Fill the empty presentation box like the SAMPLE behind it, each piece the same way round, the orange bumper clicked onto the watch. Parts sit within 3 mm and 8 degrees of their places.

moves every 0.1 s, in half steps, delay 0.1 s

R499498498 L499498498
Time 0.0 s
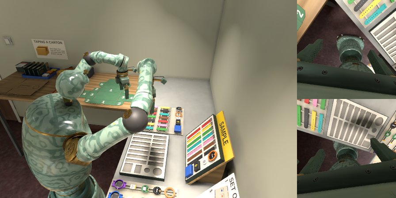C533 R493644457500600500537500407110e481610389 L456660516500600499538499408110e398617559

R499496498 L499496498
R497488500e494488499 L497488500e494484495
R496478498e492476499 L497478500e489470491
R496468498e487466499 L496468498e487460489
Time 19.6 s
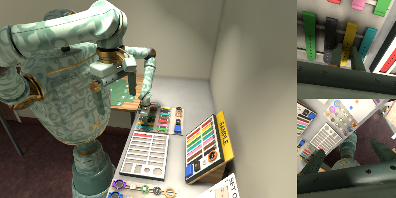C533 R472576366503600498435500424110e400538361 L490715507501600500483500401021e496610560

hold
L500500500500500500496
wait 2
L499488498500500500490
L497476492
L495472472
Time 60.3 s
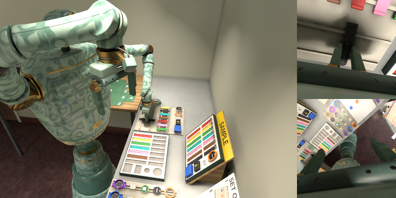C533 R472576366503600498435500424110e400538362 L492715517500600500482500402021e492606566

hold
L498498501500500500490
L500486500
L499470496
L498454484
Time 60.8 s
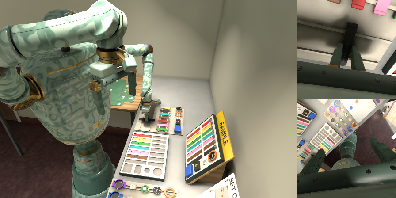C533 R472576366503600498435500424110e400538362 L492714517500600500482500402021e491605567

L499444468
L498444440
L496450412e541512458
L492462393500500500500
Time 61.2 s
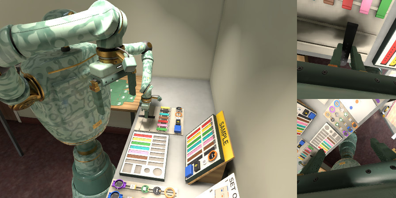C533 R472576366503600498435500424110e400538362 L491703510500600500482500402021e491603567

L489476389
L484488388
L482494390
L478500388e549530383
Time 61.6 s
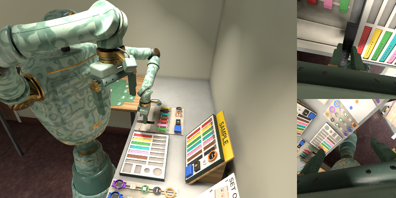C533 R472576366503600498435500424110e400538362 L489697487500600501483501402021e504609550

L478504388e538526379
L475506387
L474508388
L475512390497500500500
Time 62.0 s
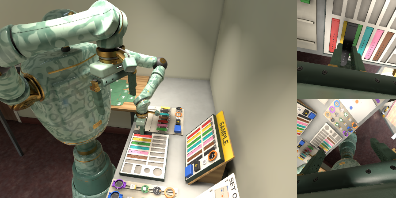C533 R472576366503600498435500424110e400538362 L485698466500600501483501402021e512616524

L475514390
L475520393
L475526400499500498500
L480534421
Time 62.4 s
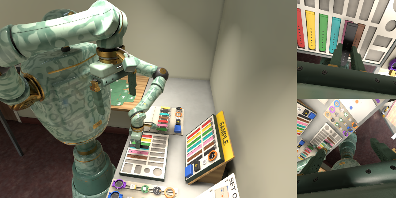C533 R472576366503600498435500424110e400538362 L479701439500600500483500401021e511621499

L487540445
L496538474
L500530493
L501518502
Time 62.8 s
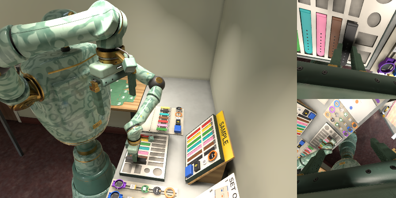C533 R472576366503600498435500424110e400538362 L476708426500600500483500401021e505627487

hold
hold
hold
L500506503
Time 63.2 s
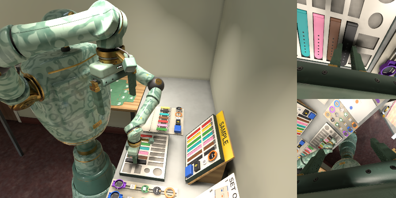C533 R472576366503600498435500424110e400538362 L476711426500600500483500401021e505629487

L498512501
L498512501
L498508501
hold
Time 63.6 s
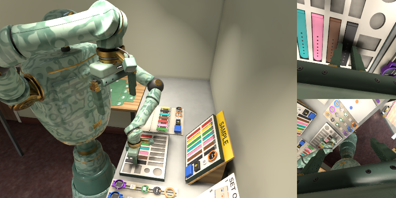C533 R472576366503600498435500424110e400538362 L476713426500600500483500401021e504630487

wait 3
L500498500
hold
L500498500
L500498500500500500510
hold
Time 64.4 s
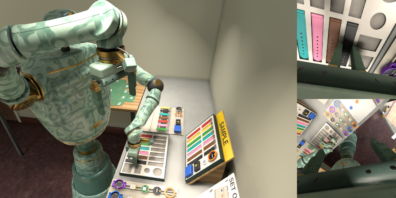C533 R472576366503600498435500424110e400538362 L476714426500600500483500401021e504630487

hold
hold
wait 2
L498488501
L500474503
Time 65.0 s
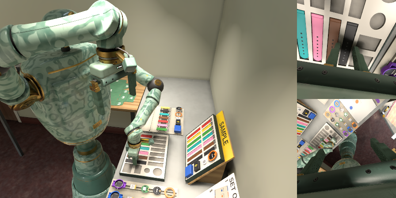C533 R472576366503600498435500424110e400538362 L476713426500600500483500401031e504630487

L507460517
L517454534
L529456558
L539462578
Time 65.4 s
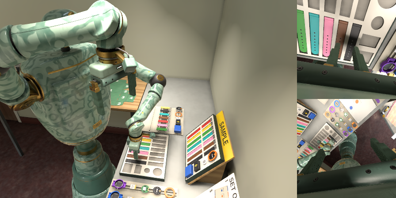C533 R472576366503600498435500424110e400538362 L477706430500600499483500401031e508625491

L545470591
L547478592
L546484595
L548488594
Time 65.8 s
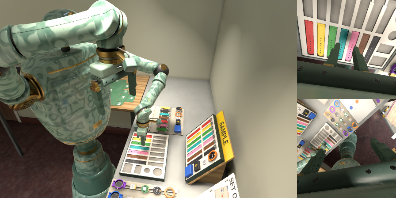C533 R472576366503600498435500424110e400538362 L488699450500600499483499401031e513619511

L547490592
L548492594501500502500
L547494592
L547496592
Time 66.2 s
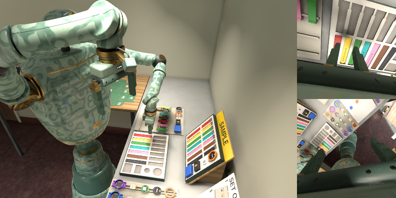C533 R472576366503600498435500424110e400538362 L499697470500600499483499401031e511613533

L548500594
L547504592
L548508594
L547512592
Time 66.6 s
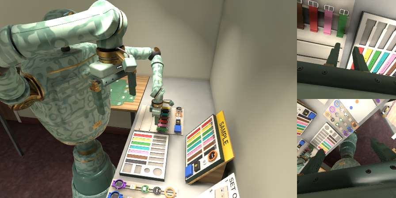C533 R472576366503600498435500424110e400538362 L509697490500600499483499402031e503607552

L544518589
L542528583
L533538563
L520544542
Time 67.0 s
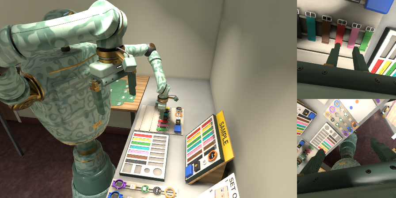C533 R472576366503600498435500424110e400538362 L518702509500600500483500401031e496604562

L508538519
L502528506
L500514500
hold
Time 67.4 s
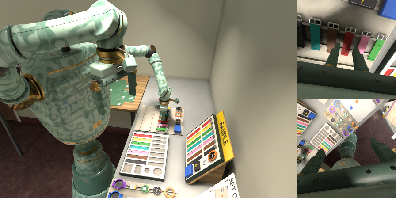C533 R472576366503600498435500424110e400538362 L520710512500600500483500401031e496606561

hold
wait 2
L499512498e507500493
L499524496
L500522497499500498500
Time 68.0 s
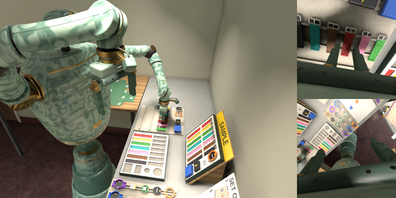C533 R472576366503600498435500424110e400538362 L520710512500600500483500401031e497606560

L498514501
L498508501
hold
hold
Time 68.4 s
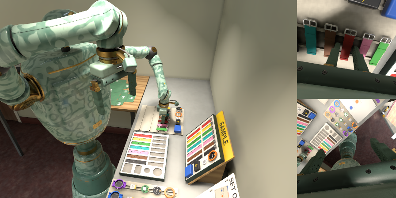C533 R472576366503600498435500424110e400538362 L520715512501600499483500402031e498608559

L500500500500500500487
L500500500
hold
hold
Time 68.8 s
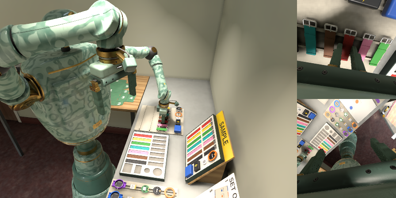C533 R472576366503600498435500424110e400538362 L520715512501600499483500402021e498608559

hold
L499500498500500500496
hold
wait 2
L499486498500500500490
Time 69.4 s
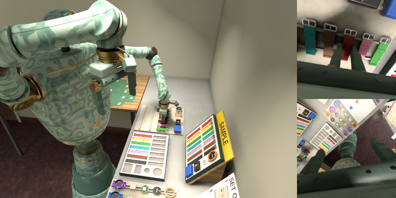C533 R472576366503600498435500424110e400538362 L520715512501600499483500402021e498608558

L497474492
L491474470
L484478443
L479488416
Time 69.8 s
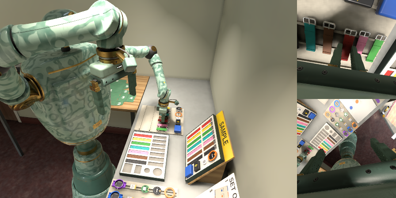C533 R472576366503600498435500424110e400538362 L519711509501600499483499401021e498607559

L476494399
L473498394500498500500e539524428
L472500397
L476502411
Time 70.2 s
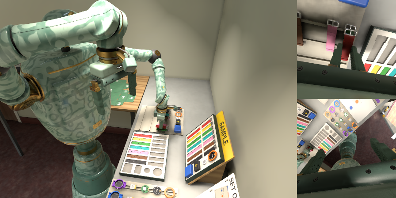C533 R472576366503600498435500424110e400538362 L515709492500600500483500401021e505611547

L483502431498500501500
L487506455
L491510474
L495508489
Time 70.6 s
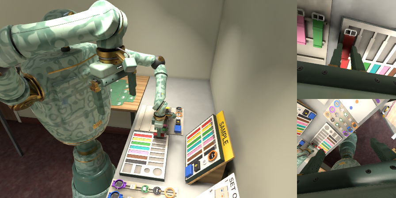C533 R472576366503600498435500424110e400538362 L510710473500600499484499401021e509616535

hold
hold
hold
L503502500
L507506500
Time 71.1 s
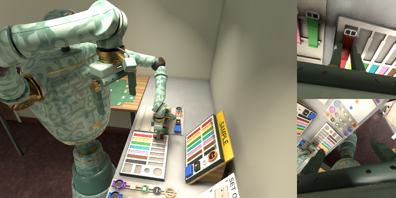C533 R472576366503600498435500424110e400538362 L510711472500600499484499401021e509617534

L506506498
L502506499
L498506501
L498506501
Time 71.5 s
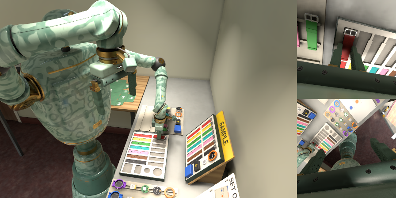C533 R472576366503600498435500424110e400538362 L511713472500600499484499401021e509617533

hold
L500500500502500499500
hold
hold
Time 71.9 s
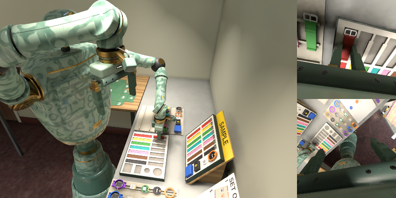C533 R472576366503600498435500424110e400538362 L511714472500600499484500401021e509618532

L500500500500500500510
hold
hold
hold
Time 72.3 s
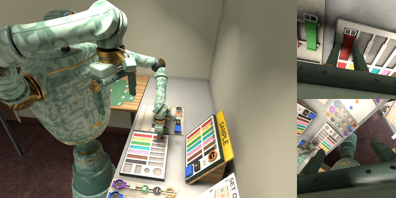C533 R472576366503600498435500424110e400538362 L511714472500600500484500401031e509618532

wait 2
L498486501
L500472503
L503456510
L505446524
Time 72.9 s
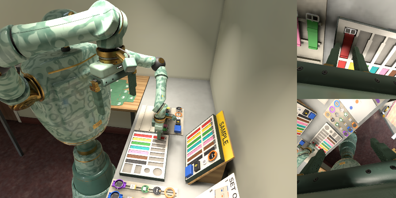C533 R472576366503600498435500424110e400538362 L511711472500600500484500401031e510617533

L509446550
L515450576
L517464592
L518478598
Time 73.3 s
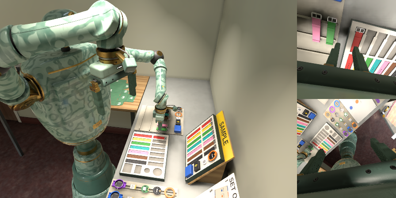C533 R472576366503600498435500424110e400538362 L513700482500600500484500401031e506609546

L518490600
L519494602
L521498601500500500500
L521502601
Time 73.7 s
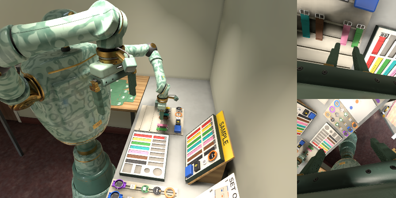C533 R472576366503600498435500424110e400538362 L517697503500600500484500401031e496603562

L521506601
L522508602
L521510601
L520512599
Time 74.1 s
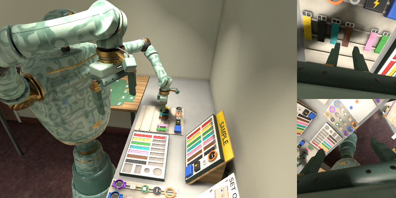C533 R472576366503600498435500424110e400538362 L522698525500600499483499401031e487598571

L518518598
L518526590
L514534571500502500500
L509538547
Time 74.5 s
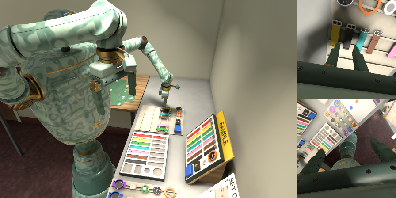C533 R472576366503600498435500424110e400538362 L526702546500600499484499401031e482596575

L505534524
L500526507
L500514500
hold
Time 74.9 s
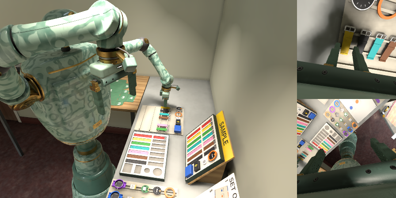C533 R472576366503600498435500424110e400538362 L527709553500600499483499402031e485598573

hold
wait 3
L499498498
hold
hold
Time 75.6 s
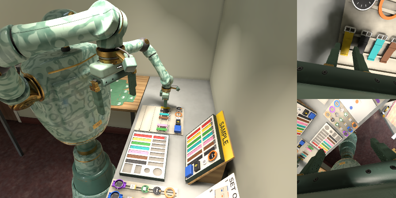C533 R472576366503600498435500424110e400538362 L527710553501600499483500402031e485598572

hold
L500512500
L501524502
L500524500
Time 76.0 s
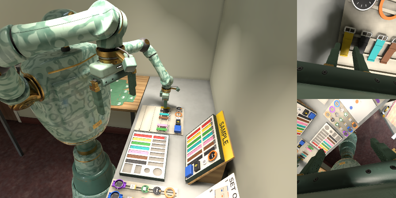C533 R472576366503600498435500424110e400538362 L527712552501600499483499402031e486599572

L500514500
L500506500
L498502501
L498502501
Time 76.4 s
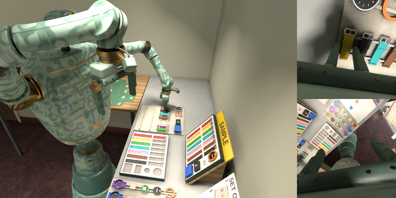C533 R472576366503600498435500424110e400538362 L528715552500600499483499402031e488601570

hold
hold
L500498500500500500487
hold
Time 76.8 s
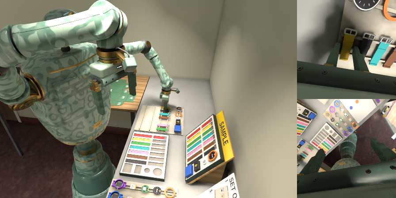C533 R472576366503600498435500424110e400538362 L528715553501600499483499402028e488601570

hold
hold
L500500500502500499496
hold
L499498498500500500500
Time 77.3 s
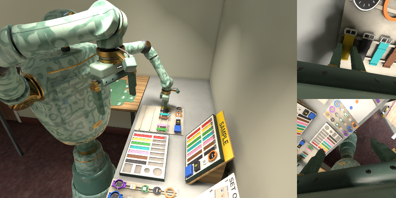C533 R472576366503600498435500424110e400538362 L528715553501600500483500402021e488601570

hold
hold
L500486500500500500490
L499472498
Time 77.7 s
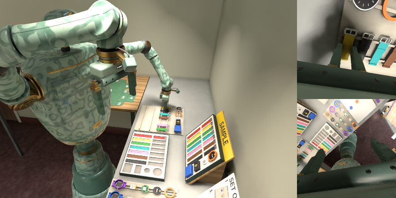C533 R472576366503600498435500424110e400538362 L528715552501600500483500402021e488601570

L494460482
L491452460
L484454430
L481462408
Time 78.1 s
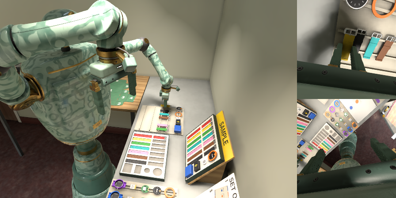C533 R472576366503600498435500424110e400538362 L527708550501600500483500402021e485597573

L478470395
L478476390
L477482393
L477484393
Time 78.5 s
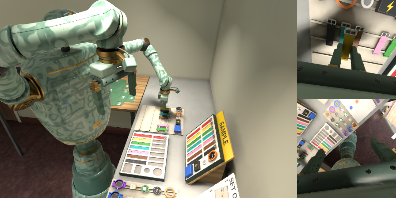C533 R472576366503600498435500424110e400538362 L523700530501600500483500402021e487598571

L475488390
L477490389
L476494392e550526437
L476498392
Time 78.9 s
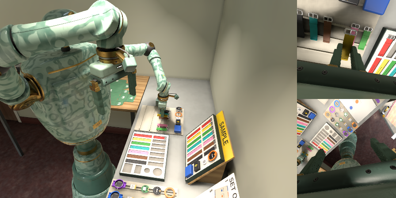C533 R472576366503600498435500424110e400538362 L517697504501600500483500402021e496604562

L478504390
L476510392
L477520396
L480532404
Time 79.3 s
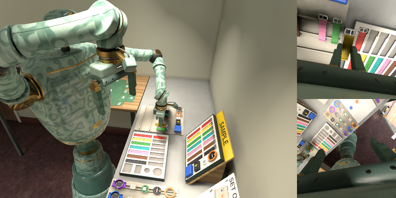C533 R472576366503600498435500424110e400538362 L512698480500600500483500401021e506611545

L486544429
L490548455
L494544482
L498530497
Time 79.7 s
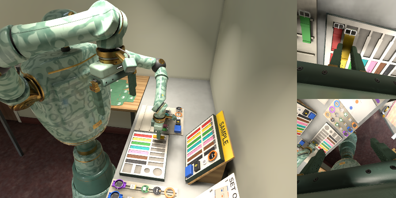C533 R472576366503600498435500424110e400538362 L509706465500600500483500401021e510619529

L498514501
L500504500500498500500
hold
hold
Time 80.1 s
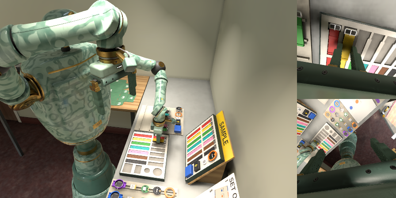C533 R472576366503600498435500424110e400538362 L509711463500600500483500401021e509621527

L498506501
L498512501
L498512501
L500508500
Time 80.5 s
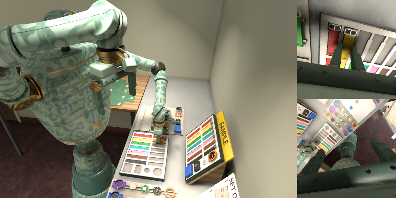C533 R472576366503600498435500424110e400538362 L509713463500600500484500401021e509622527

hold
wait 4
L498498501
L498498501500500500510
hold
